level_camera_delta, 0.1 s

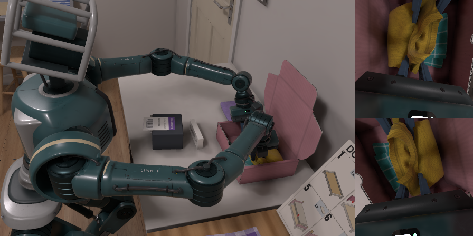R 299 785 813, 19 93 31, 97 -22 8, 24. L 289 786 913, 23 91 -34, -97 21 -8, 24. Base. Camera 830, 2 61 79, 100 -3 0

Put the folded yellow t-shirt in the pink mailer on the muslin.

R500499500500500500518 L500499499500500500506 B500500500
